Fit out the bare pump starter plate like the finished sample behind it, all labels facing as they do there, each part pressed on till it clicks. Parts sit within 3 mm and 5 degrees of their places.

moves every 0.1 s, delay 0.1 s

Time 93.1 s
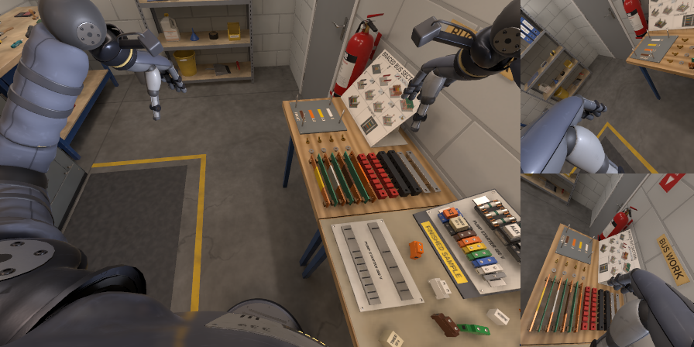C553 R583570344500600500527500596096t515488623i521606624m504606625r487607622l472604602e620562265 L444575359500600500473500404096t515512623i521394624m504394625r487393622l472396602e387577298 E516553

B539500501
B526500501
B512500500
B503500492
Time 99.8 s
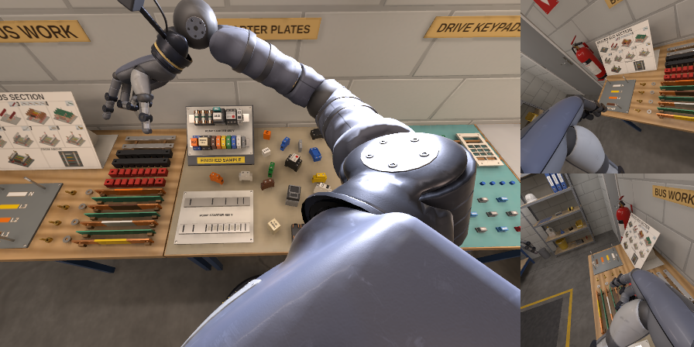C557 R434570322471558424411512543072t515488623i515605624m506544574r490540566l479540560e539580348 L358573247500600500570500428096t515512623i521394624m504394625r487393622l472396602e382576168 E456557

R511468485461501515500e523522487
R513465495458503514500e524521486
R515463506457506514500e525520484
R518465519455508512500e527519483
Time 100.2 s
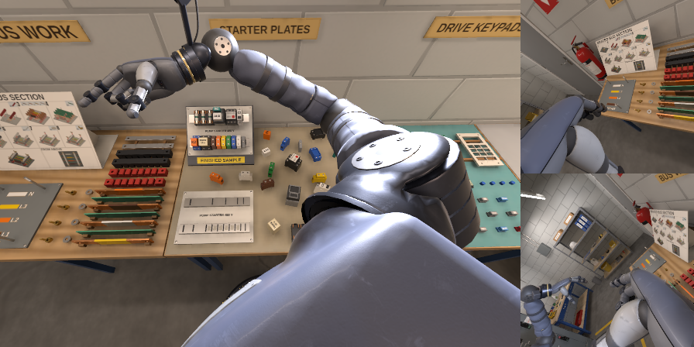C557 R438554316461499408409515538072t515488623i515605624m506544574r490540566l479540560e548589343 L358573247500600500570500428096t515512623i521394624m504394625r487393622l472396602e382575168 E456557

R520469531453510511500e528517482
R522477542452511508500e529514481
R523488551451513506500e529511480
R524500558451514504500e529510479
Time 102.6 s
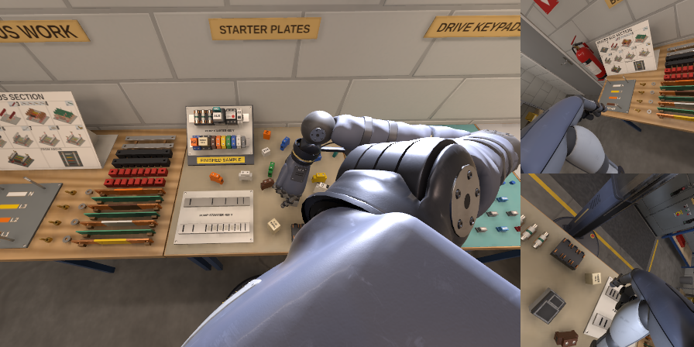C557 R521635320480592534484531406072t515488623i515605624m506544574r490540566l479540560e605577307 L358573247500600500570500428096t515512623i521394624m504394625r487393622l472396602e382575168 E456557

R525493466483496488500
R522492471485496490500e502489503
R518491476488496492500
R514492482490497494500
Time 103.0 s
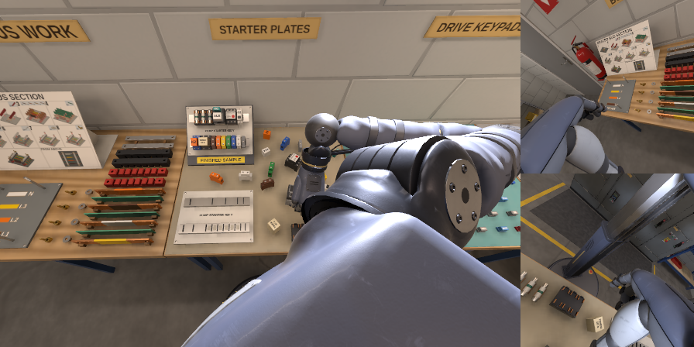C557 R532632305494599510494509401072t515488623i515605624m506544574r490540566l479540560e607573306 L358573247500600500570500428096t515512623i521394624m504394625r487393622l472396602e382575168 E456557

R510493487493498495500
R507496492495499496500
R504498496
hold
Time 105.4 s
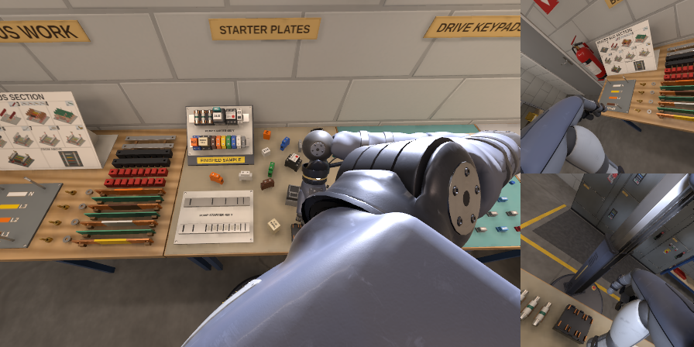C557 R536644299500600500498500400050t515502625i515589626m506544574r490540566l479540560e606576306 L358573247500600500570500428096t515512623i521394624m504394625r487393622l472396602e382575168 E456557

R499543500t500502500i500499500m500499500r499500500l500499500
R499539500t501517499i501487499m500500499r500500499l500500499
R500531499t500495499i500511500m500500501r500500501l500500501
R500521499
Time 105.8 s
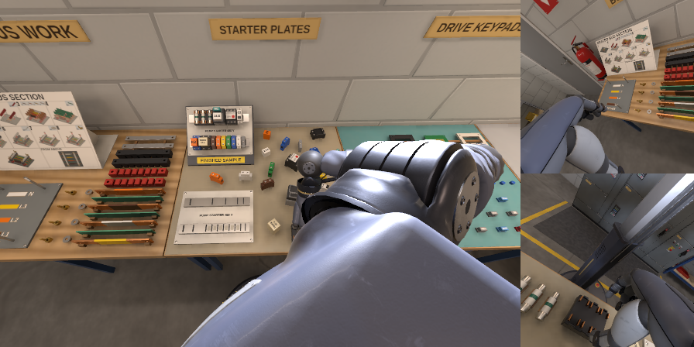C557 R536662299500600500498500400032t516514625i516578626m506543573r490540565l478539559e603584305 L358573247500600500570500428096t515512623i521394624m504394625r487393622l472396602e382575168 E456557

R500511500i499511500
hold
hold
hold
R501507501
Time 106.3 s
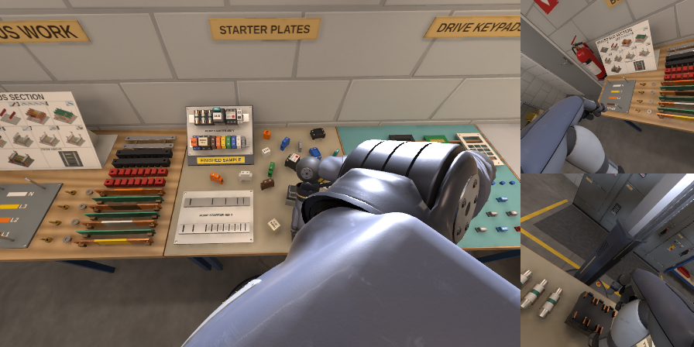C557 R536666299500600500498500400045t515506625i515588626m506544574r490540566l478539560e602588304 L358573247500600500570500428096t515512623i521394624m504394625r487393622l472396602e382575168 E456557

R502515501
R501517501
R500514501t500503500i500497500
R500511500t500504500i500496500
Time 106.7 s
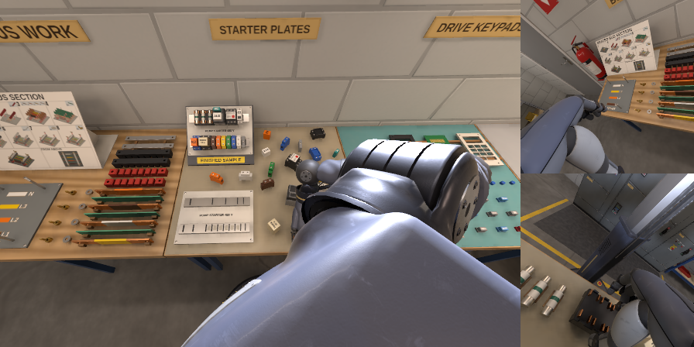C557 R537671300500600500498500400045t515506625i515588626m506544574r490540566l478539560e601590303 L358573247500600500570500428096t515512623i521394624m504394625r487393622l472396602e382575168 E456557

R500508500
R500505500t500503500i500496500
R500503500t500503500i500496500
Ri500496500
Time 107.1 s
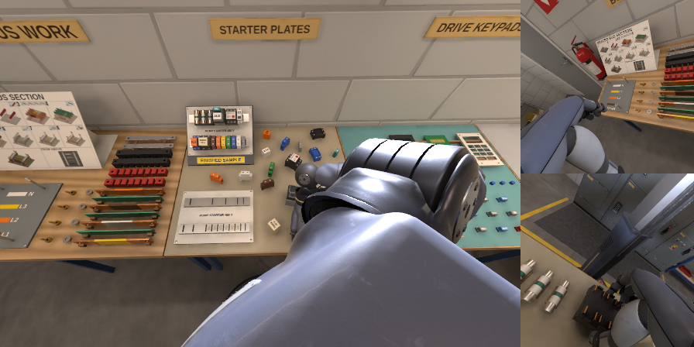C557 R537675300500600500498500400040t515509625i515584626m506544574r490540566l478539560e599592302 L358573247500600500570500428096t515512623i521394624m504394625r487393622l472396602e382575168 E456557

Rt500503500i500501500
Rt500503500i500501500
Rt500499500
Rt500504500i501493500m500500499l501500499
Rt500511499i501486499m500500497r500500497l501500497
Rt501517498i502482498
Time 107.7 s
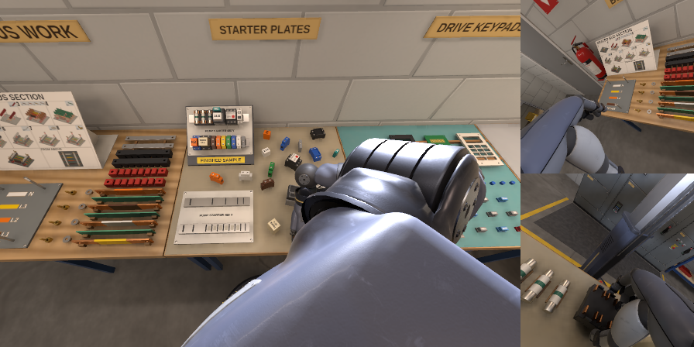C557 R537675300500600500498500400036t515512625i515582626m506544574r490540566l479539559e599593302 L358573247500600500570500428096t515512623i521394624m504394625r487393622l472396602e382575168 E456557

Rm500500497r500500497
Rt501519497i501482497m500500497r500500497l501500498
R500499500m500500497l501500498
R500495499500501500500m500500497r500500497l500500498
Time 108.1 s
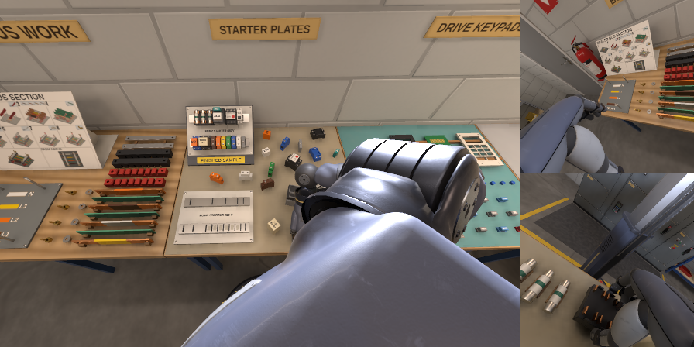C557 R537675300500600500498500400034t515513625i515581625m506544570r490540562l479539556e599593302 L358573247500600500570500428096t515512623i521394624m504394625r487393622l472396602e382575168 E456557

R500487499m500500497r500500497l500500498e504495499
R494472501
R486458505m500500497r500501498l500501498
R473460509500499500500
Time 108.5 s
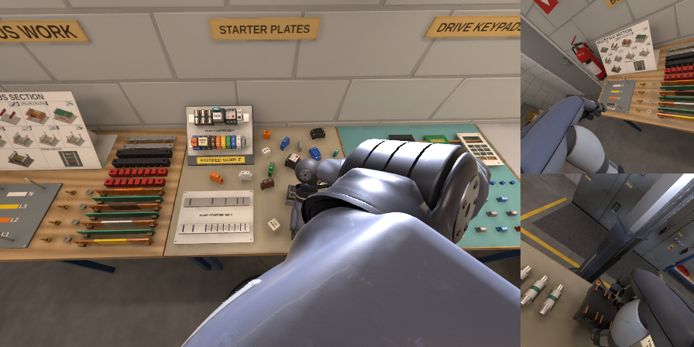C557 R535667300500600500497500400034t515513624i514581625m506544566r490540559l479540553e601590303 L358573247500600500570500428096t515512623i521394624m504394625r487393622l472396602e382575168 E456557

R460471513
R451483516m500501498r499501499l500501499
R448492517500499500500e453540514
R447499517
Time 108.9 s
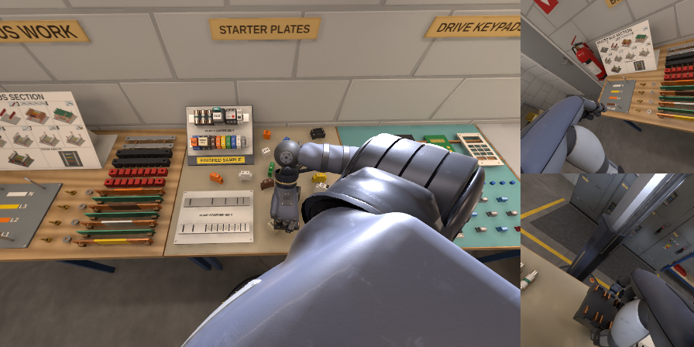C557 R518656306500600500498500400034t515513624i514581625m506544563r490541557l478541552e592596311 L358573247500600500570500428096t515512623i521394624m504394625r487393622l472396602e382575168 E456557

R447502516500499500500t501518497r500501499l500501499e447528517
R447503516e448517522
R447504517500499501500e447513519
R447504517500499501500r500502499e448507520
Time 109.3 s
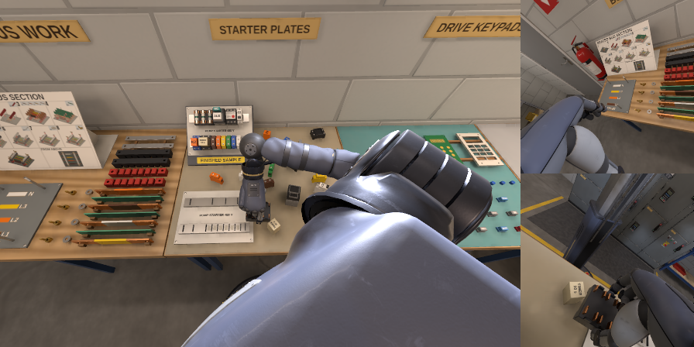C557 R495657313501600500499500400035t515513624i514581625m506545563r490542556l478542551e570608318 L358573247500600500570500428096t515512623i521394624m504394625r487393622l472396602e382575168 E456557

R447503517e447503517
R447503517e446503512
R448504516501499501500
R448506516
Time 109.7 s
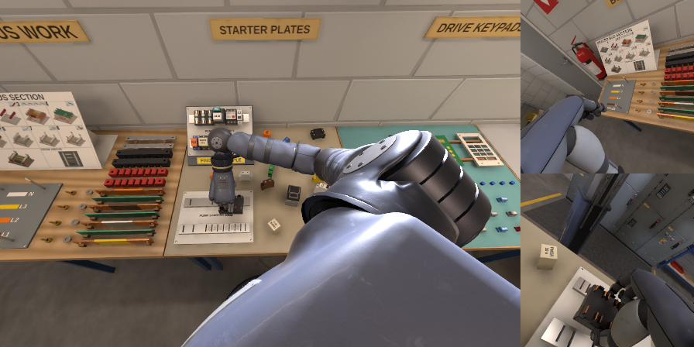C557 R473659320500600500500500400035t515513624i514581625m506545563r490543556l478542551e547611324 L358573247500600500570500428096t515512623i521394624m504394625r487393622l472396602e382575168 E456557

R449507516500499501500
R452510515500499500500
R458513514
R470515510
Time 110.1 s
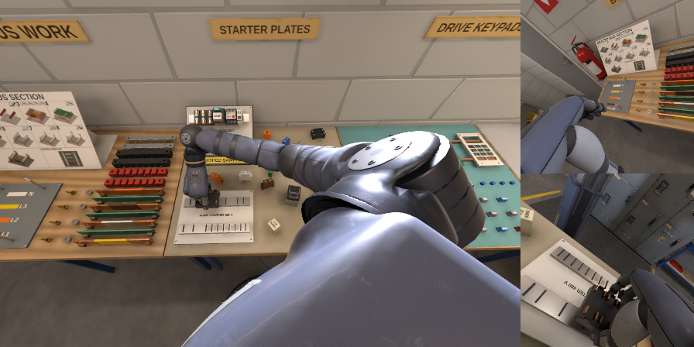C557 R452663326501600499502499400035t515513624i514581625m506545563r490543556l478542551e523609326 L358573247500600500570500428096t515512623i521394624m504394625r487393622l472396602e382575168 E456557

R483515506501500501500
R494510502
hold
hold
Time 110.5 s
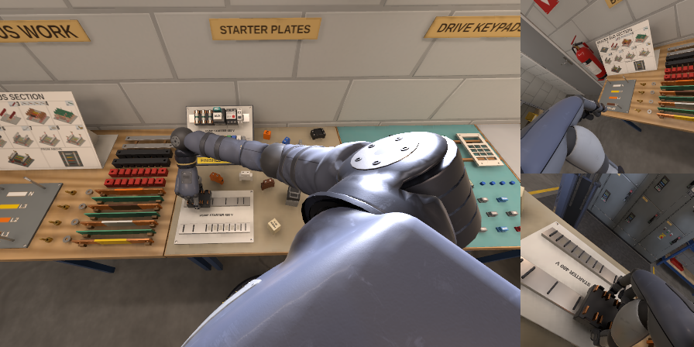C557 R445668329500600500502500400035t515513624i514581625m506545563r490543556l478542551e511607325 L358573247500600500570500428096t515512623i521394624m504394625r487393622l472396602e382575168 E456557

hold
R501503500500499500500
R501506500500498500500
R501507500
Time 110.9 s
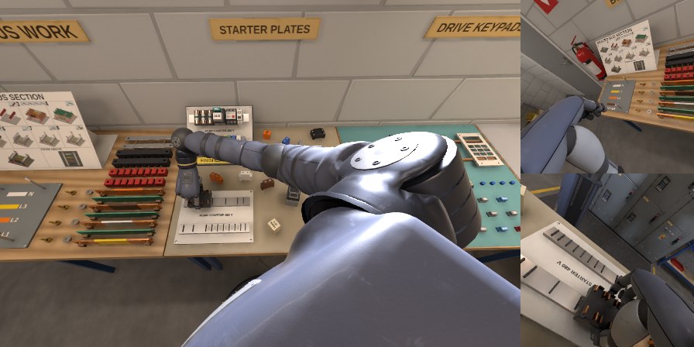C557 R445669329500600500503500400035t515513624i514581625m506545563r490543556l478542551e511607324 L358573247500600500570500428096t515512623i521394624m504394625r487393622l472396602e382575168 E456557

R500507501
R500507500
R501507500t500518498i503482498
hold
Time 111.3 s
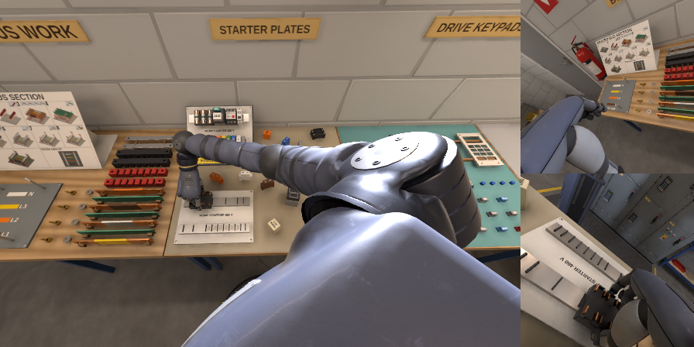C557 R445672329500600500504500400034t515513624i514581625m506545563r490543556l478542551e510607324 L358573247500600500570500428096t515512623i521394624m504394625r487393622l472396602e382575168 E456557

hold
R501502500
hold
Rt500522496i502478496
R501504500t501533492i503467492r500500501
R502507500t502535491i503466491
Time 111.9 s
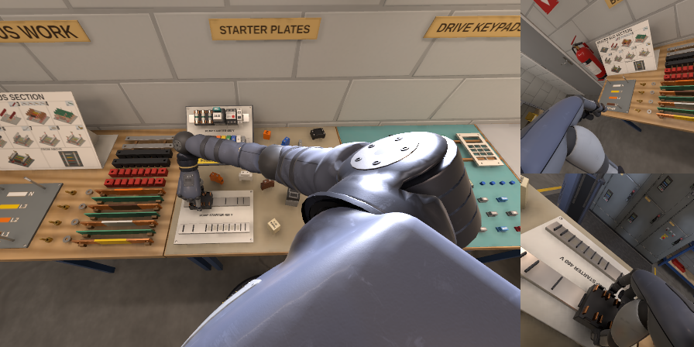C557 R445673329500600500504500400034t515514624i515581625m506545563r490543556l478542551e510607324 L358573247500600500570500428096t515512623i521394624m504394625r487393622l472396602e382576168 E456557

R502509500t502536490i504464490
R502512500r500500499
hold
hold
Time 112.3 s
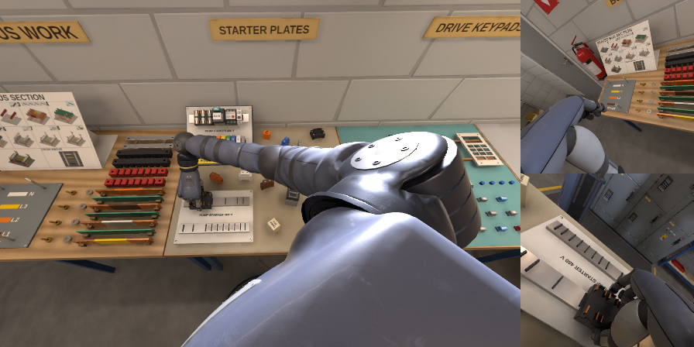C557 R445673329499600500504500400034t515514624i515580625m506545563r490543556l478542551e509607324 L358573247500600500570500428096t515512623i521394624m504394625r487393622l472396602e382576168 E456557

hold
R503513500t503538490i504462489
R503515500t504540489i505460488
R503517500t504541488
R504518500i503460487
hold
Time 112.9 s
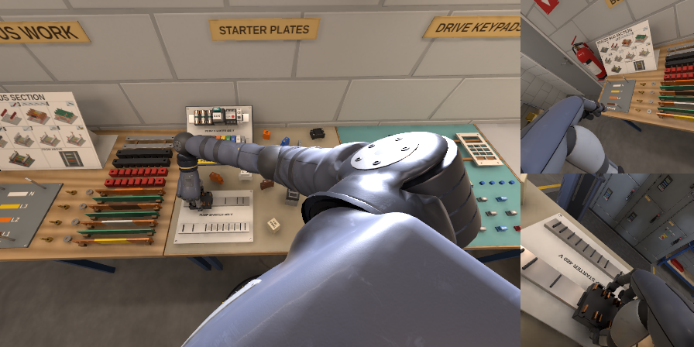C557 R444674329498600500503501400034t519514624i524580626m506545563r490543556l478542551e508607324 L358573247500600500570500428096t515512623i521394624m504394625r487393622l472396602e382576169 E456557

hold
hold
hold
R500508501t504532493i505469493
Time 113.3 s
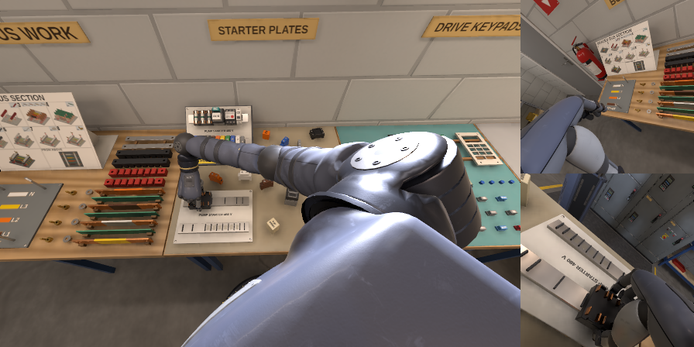C557 R444674330499600501504501400034t513514624i514580625m506545563r490543556l478542551e508607324 L358573247500600500570500428096t515512623i521394624m504394625r487393622l472396602e381576169 E456557

R500500501t501511499i501489499
R500499501t499499500i499501500
R500498501t499498500i499502500
R500491500t499496500i499502500
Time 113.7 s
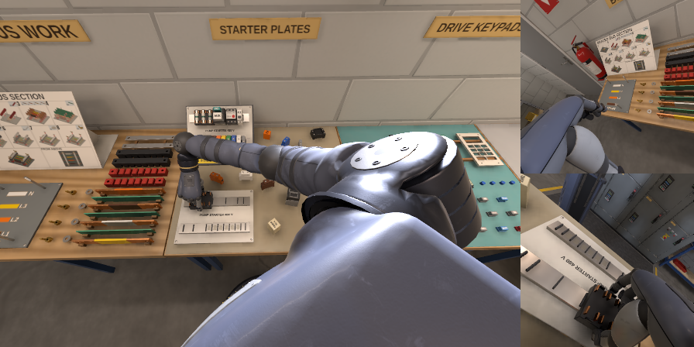C557 R446673329500600501504501400035t514513624i515582625m506545563r490543556l478542551e510607324 L358573247500600500570500428096t515512623i521394624m504394625r487393622l472396602e382575168 E456557

R500481499499501500500t499496500i499502500
R504467498499502500500t501494500i500505500m500499505r500498504l501498503
R511457498500504500500t501496500i501504500m500498507l500499503
R525460496500509500500t501498500i501501500m500499509r500498507l500499504
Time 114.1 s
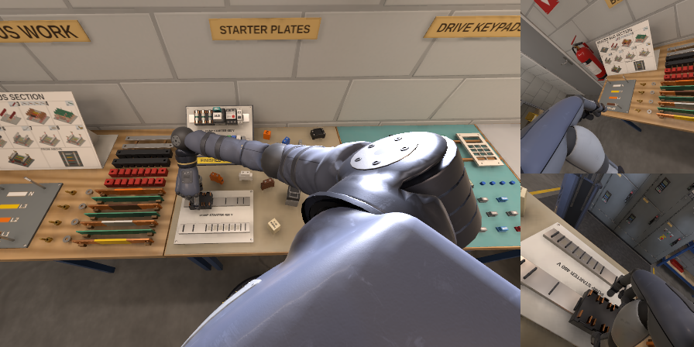C557 R446665329500600500503500400042t513508624i513585625m506544564r490543556l478542551e513607325 L358573247500600500570500428096t515512623i521394624m504394625r487393622l472396602e382575168 E456557

R538469492499514500500t501506500i501495500m500500507r500499507l501498507
R546481490499517499500t501513500i501487500r500499506l501498506
R549491489500518499500t501513500i501487500
R549498488500519500500t500511500i500488500
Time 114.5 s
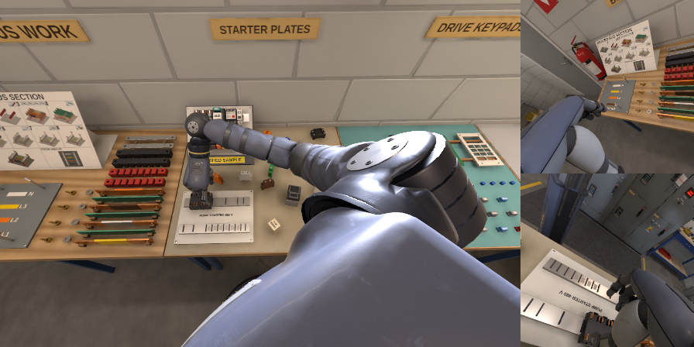C557 R459651326500600500485500401036t514512624i515582625m506543573r490540565l479539559e533610327 L358573247500600500570500428096t515512623i521394624m504394625r487393622l472396602e382575168 E456557

R549501489499519500500t500509500i500489500
R549503489499519500500t500508500i500490500
R549503489499518499500t501508500i500495500
R549503489500518499500t501502500i500496500
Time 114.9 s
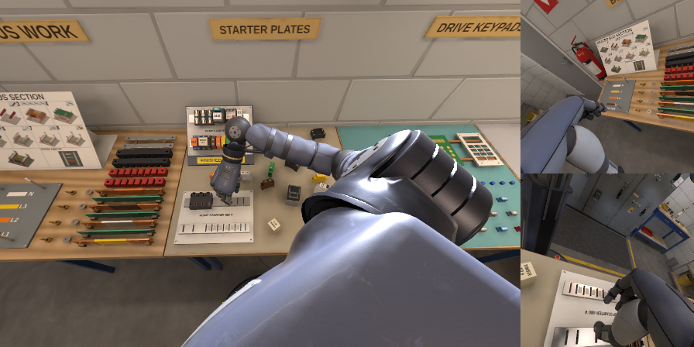C557 R480651321499600500458500409016t515524624i515567625m506543574r490540566l479539560e561610321 L358573247500600500570500428096t515512623i521394624m504394625r487393622l472396602e382575168 E456557

R548503490500518500500t500503500i500498500
R547504489500518500500i500497499e558473472
R546504489500518500500t501512497i502488496m500500498r500500498l500501498e553471468
R545503489500517500500t500502500i500498500m500500501r499500500l500501500e547471464
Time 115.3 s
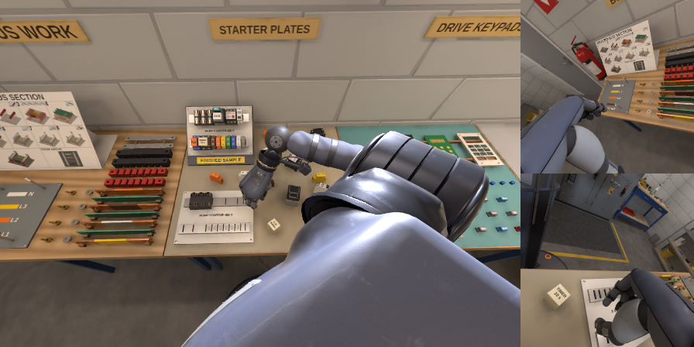C557 R500652317499600500436500424010t515529624i515563625m506543574r490540566l479539560e587601311 L358573247500600500570500428096t515512623i521394624m504394625r487393622l472396602e382575168 E456557

R544503490499516500500t501508498i501492498m500500499r500500498l500500499e541473459
R545504489499517499500t500495501i499507502m500500501r500500501l500500501e535476451
R547504489500518499500t500496501
R548504489500518499500t499495502i499507502e521485431
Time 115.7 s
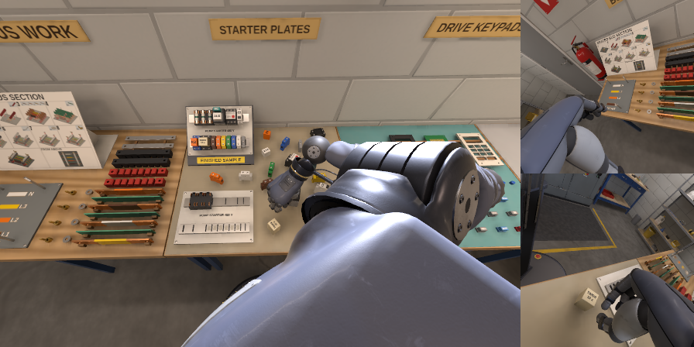C557 R519653312499600500418499442000t516535623i516556624m506543573r490540565l478539559e605589293 L358573247500600500570500428096t515512623i521394624m504394625r487393622l472396602e382575168 E456557

R549503489500518499500e507498418
R549504489500518499500e492507414
R547506489500518499500e480511419
R547511489500518499500e470515429
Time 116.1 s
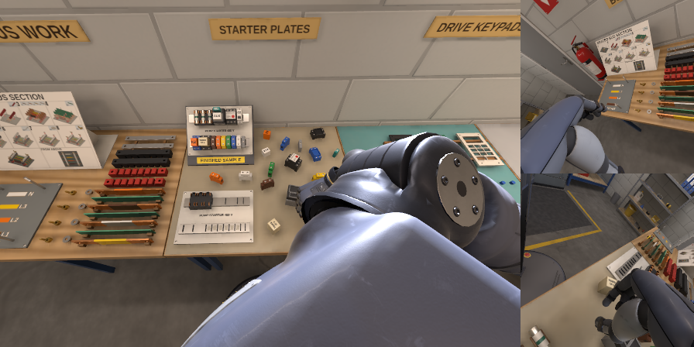C557 R540654308499600500406499466008t515530625i516563625m506543574r490540566l478540560e609587261 L358573247500600500570500428096t515512623i521394624m504394625r487393622l472396602e382575168 E456557

R545517489499518499500e470513443
R539526490499515500500e478508464
R530532492499511500500e485507482
R518530496500507499500e490507493
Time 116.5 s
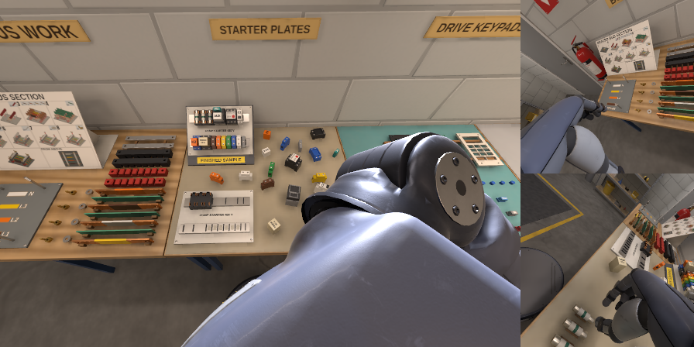C557 R559661304500600500400500491008t515530625i516563625m506543574r490540566l478540560e598591237 L358573247500600500570500428096t515512623i521394624m504394625r487393622l472396602e382575168 E456557

R507523499
R501513500
R499504500500500500500
R499500499
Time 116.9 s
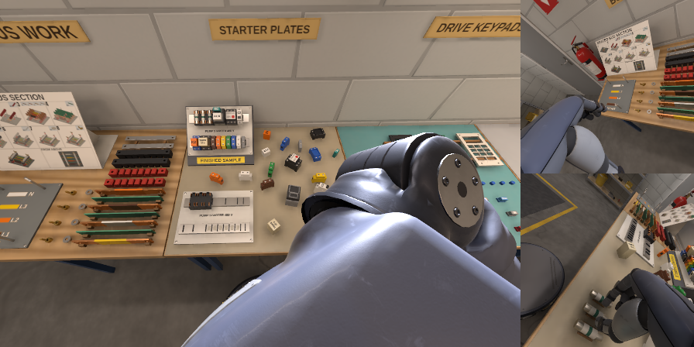C557 R564671303500600500400500497008t515530625i516563625m506543574r490540566l478540560e595594235 L358573247500600500570500428096t515512623i521394624m504394625r487393622l472396602e382576168 E456557

hold
hold
hold
R500508500
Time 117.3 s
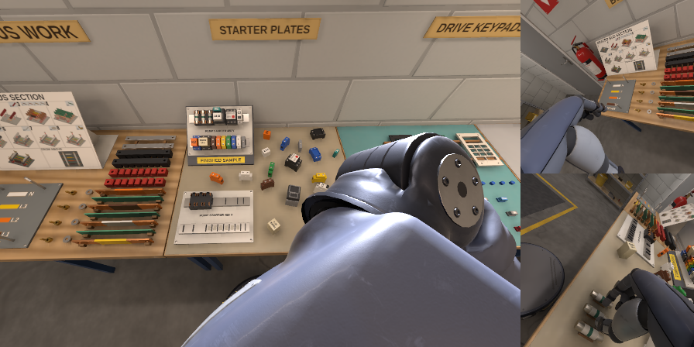C557 R564671303500600500400500497008t515530625i516563625m506543574r490540566l478540560e595594235 L358573247500600500570500428096t515512623i521394624m504394625r487393622l472396602e382576168 E456557

R500516500
R500515500
R500509500t500506500i500496500
R500505500t500507500i500495500
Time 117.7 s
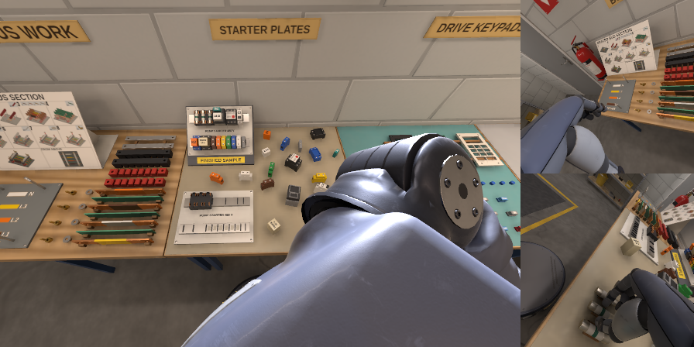C557 R564676303500600500400500497007t515531625i516563626m506543574r490540566l478540560e594596236 L358573247500600500570500428096t515512623i521394624m504394625r487393622l472396602e382576168 E456557

R500503500i500495500
Rt500502499i500498499
Rt501508497i502492497m500500499r500500499l501500499
Rt501514495i502486495m500500497r500500497l501500497
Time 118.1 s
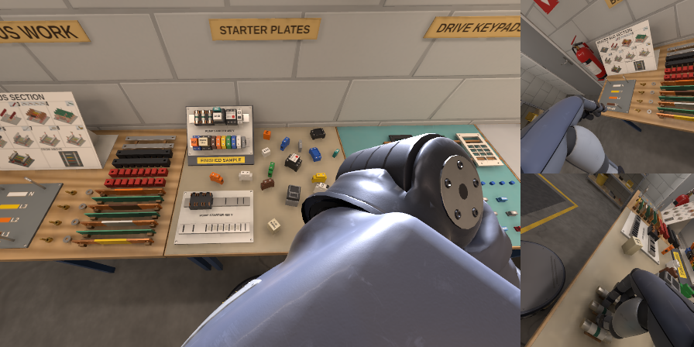C557 R564677303500600500400500497002t515535625i515561626m506543574r490540566l478540560e594596237 L358573247500600500570500428096t515512623i521394624m504394625r487393622l472396602e382576168 E456557

Rt502518494i503483494
R500500500m500500497r500500497
R500495500t502517494m500500497r500500497l500500498
R499488500m500500497l500500498
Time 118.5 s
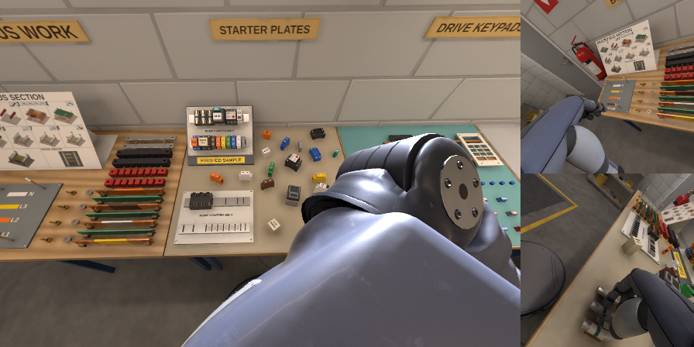C557 R564677303500600500400500497000t515536624i516559625m506544571r490540563l479540557e594596237 L358573247500600500570500428096t515512623i521394624m504394625r487393622l472396602e382576168 E456557

R492473502m500500497r500500497l500500498
R483461504m500500497r500500497l500501498
R469463506
R459472508m500500497r500501498l500501498
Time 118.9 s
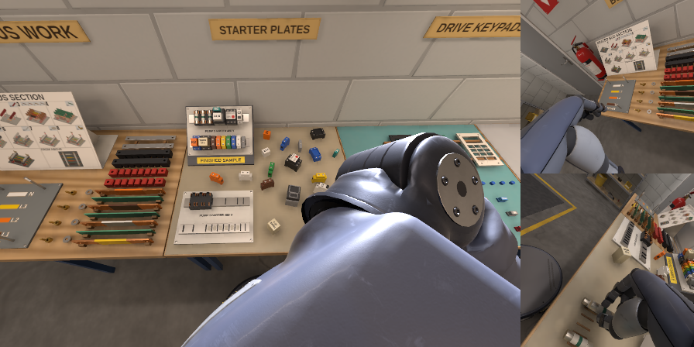C557 R558665304500600500400500497000t515536624i516559625m507544567r490540559l479540554e596593235 L358573247500600500570500428096t515512623i521394624m504394625r487393622l472396602e382576168 E456557

R452482511e495518514
R450490511e491524518
R448495511m500501498r500501498l500501498e488527521
R448497511e484528524
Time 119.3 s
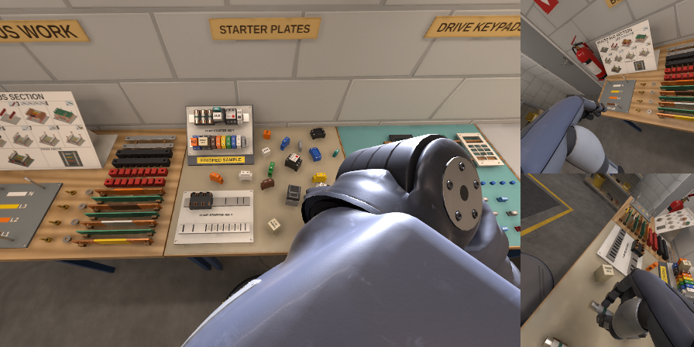C557 R538658308500600500400500497000t515536624i516559625m507544564r490541558l478541552e594598240 L358573247500600500570500428096t515512623i521394624m504394625r487393622l472396602e382575168 E456557

R448499511500500501500e480530526
R448500511r499502499e477531527
R449500511e474530528
R449499511e470528528
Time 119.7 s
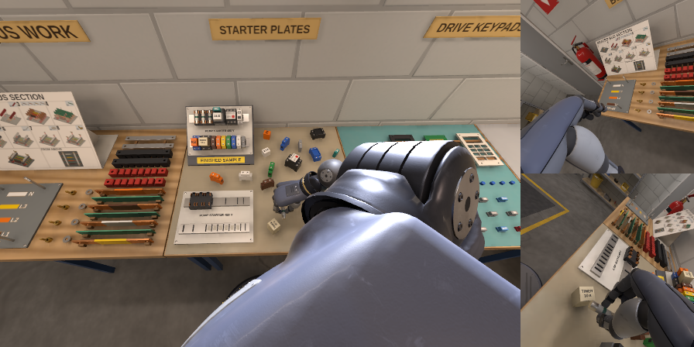C557 R516657313500600500400500497001t515536624i516559625m507545563r490542556l478542551e586611251 L358573247500600500570500428096t515512623i521394624m504394625r487393622l472396602e382575168 E456557

R448499511e466526527
R448499510e463524526
R448499510e463521528
R448499510e470515535
